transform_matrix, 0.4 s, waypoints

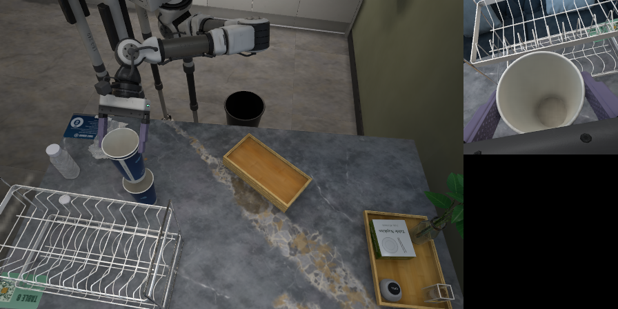R 517 -491 1070, 37 -67 -65, -87 -49 0, 90. Base. Camera 978 -682 1704, -30 45 -84, 80 60 4
matrix: 0.317 -0.872 0.374 0.517 -0.562 -0.490 -0.666 -0.491 0.764 0.001 -0.645 1.070; gripper: 0.090
base: 0.000 0.000 0.000

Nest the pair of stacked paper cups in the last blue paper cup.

matrix: 0.314 -0.871 0.377 0.517 -0.568 -0.491 -0.661 -0.488 0.761 -0.007 -0.649 0.971; gripper: 0.088
